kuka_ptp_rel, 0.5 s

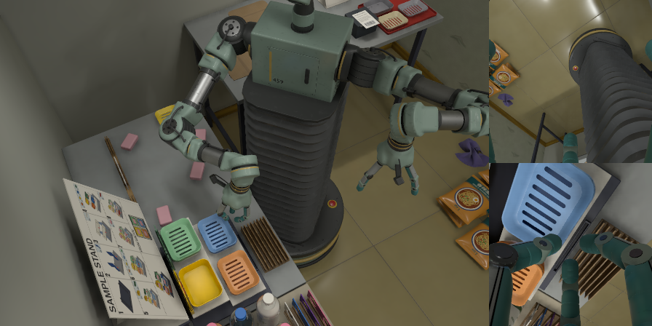R joints 66 14 -74 99 110 -140 -10, 499 -49 148, 17 -15 -97, -74 63 -23, 21, tips 0 -19 147, 16 10 146, -16 9 147. L joints 113 73 -86 124 -121 137 -41, 343 361 378, 0 0 -100, 72 -70 -1, 142, tips 0 82 147, 71 -41 147, -71 -41 147. Torso joints 454. Base. Camera 1107 302 1419, -52 -25 -82, -38 92 -4

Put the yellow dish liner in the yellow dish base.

R: PTP_REL {A1 0.58, A2 0.02, A3 -0.11, A4 0.14, A5 0.80, A6 -0.22, A7 0.44}
R: GRIP(21.5)
